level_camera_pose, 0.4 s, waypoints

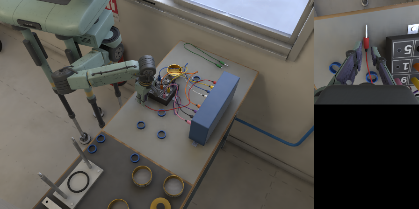R -94 1019 742, -13 99 4, 64 6 76, 21. Base. Camera 1963, -2 82 57, 100 3 0
R477755436487599504564506576021 B500500500

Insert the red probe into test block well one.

R476761435487599504564506577021
